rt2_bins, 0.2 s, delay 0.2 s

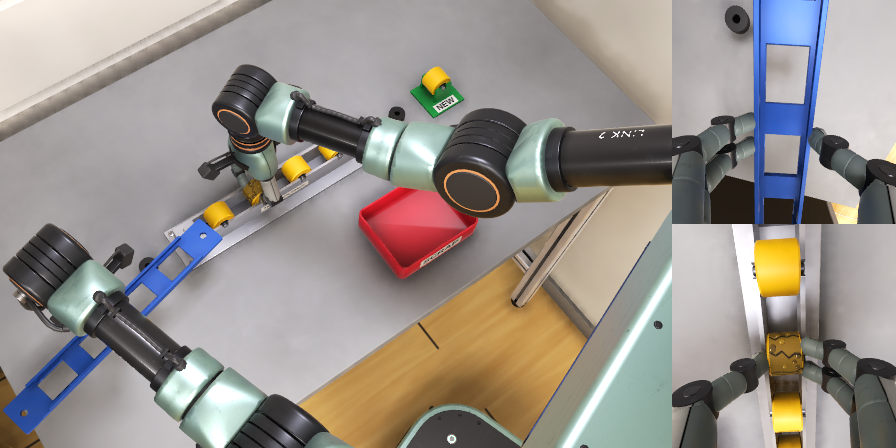R 618 -95 55, 0 0 -100, 95 -31 0, 23, tips 0 -19 144, 12 21 146, -12 21 146. L 619 211 115, 0 -5 -100, -100 5 0, 41, tips 0 28 144, 12 -30 146, -12 -30 146. Base. Camera 205 308 1127, 24 -36 -90, -80 -60 3

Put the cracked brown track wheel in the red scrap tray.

0 128 128 139 128 128 128 238 128 128 128 128 128 128 128 128 128 128 128 128 128 128 128 203 128 128 128 128 128 128 128 128 128 128 128 128
